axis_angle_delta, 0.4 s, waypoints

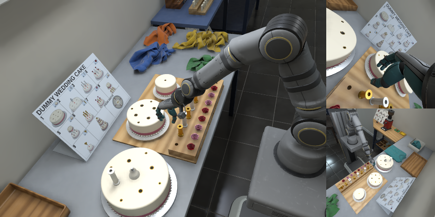R 522 -18 177, 1 1 -100, 100 -5 1, 36, tips 12 15 105, 20 64 106, 5 63 105. Base. Camera 183 552 902, 37 -60 -71, -90 -42 -11

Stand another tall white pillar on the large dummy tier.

position: -2.7 -8.8 -4.2; rotation: -0.05 0.05 -1.00 9.6; gripper: 3.6; thumb: 0.0 -0.1 0.0; index: 0.0 0.0 0.0; middle: 0.0 0.0 0.0
base: 0.0 0.0 0.0
